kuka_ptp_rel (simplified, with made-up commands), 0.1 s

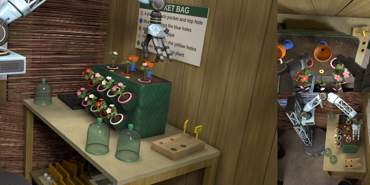R joints 11 43 -31 74 22 68 52, 751 -389 395, 1 0 -100, -11 -99 0, 70, tips 0 -48 176, 30 122 160, 0 46 178, -30 121 161. Torso joints 520. Camera -540 -1615 682, 68 68 -27, 72 -68 11

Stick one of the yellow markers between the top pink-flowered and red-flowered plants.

PTP_REL {A1 1.63, A2 0.76, A3 0.39, A4 -2.03, A5 -0.05, A6 0.96, A7 -1.62}
GRIP(53.2)
SET_thumb({thumb_x 0.0, thumb_y 3.1, thumb_z 0.0})
SET_middle({middle_x 0.0, middle_y -4.1, middle_z 0.0})
